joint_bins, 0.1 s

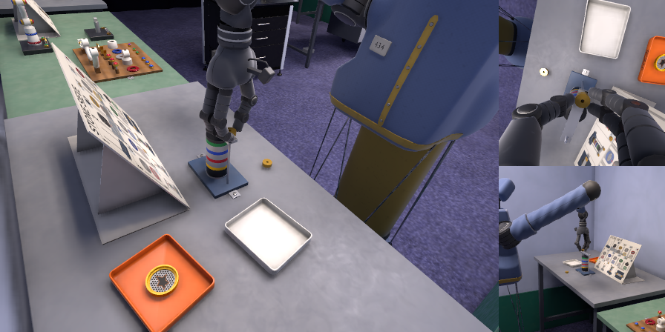R joints 122 22 -110 111 -72 25 160, 678 -14 1001, -1 0 -100, 95 30 -1, 22, tips 0 -24 177, 15 20 177, -15 21 178. Torso joints 577. Base. Camera 968 431 1347, -47 -60 -65, -82 56 8

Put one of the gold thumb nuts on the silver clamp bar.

130 128 126 128 131 129 93 52 128 128 128 128 128 128 128 128 128 128 128 128 128
